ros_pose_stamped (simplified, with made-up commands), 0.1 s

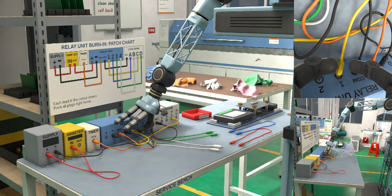R 764 90 49, 20 41 -89, -23 90 37, 17, tips 0 -21 158, 30 122 160, 0 19 160, -30 124 158. Base. Camera -629 1091 571, 78 -59 -21, -61 -79 -1
pose: {position: {x: 0.7640, y: 0.0898, z: 0.0494}, orientation: {x: -0.094, y: 0.967, z: 0.202, w: 0.124}}
gripper: {position: 0.0170}
thumb: {thumb_x: 0.0000, thumb_y: -0.0212, thumb_z: 0.1580}
index: {index_x: 0.0303, index_y: 0.1217, index_z: 0.1597}
middle: {middle_x: 0.0000, middle_y: 0.0191, middle_z: 0.1602}
ring: {ring_x: -0.0303, ring_y: 0.1238, ring_z: 0.1578}
base: {forward: 0.0000, left: 0.0000, turn_left: 0.000}

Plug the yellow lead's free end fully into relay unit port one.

pose: {position: {x: 0.7642, y: 0.0902, z: 0.0487}, orientation: {x: -0.100, y: 0.966, z: 0.205, w: 0.123}}
gripper: {position: 0.0168}
thumb: {thumb_x: 0.0000, thumb_y: -0.0215, thumb_z: 0.1580}
index: {index_x: 0.0303, index_y: 0.1261, index_z: 0.1554}
middle: {middle_x: 0.0000, middle_y: 0.0197, middle_z: 0.1602}
ring: {ring_x: -0.0303, ring_y: 0.1252, ring_z: 0.1566}
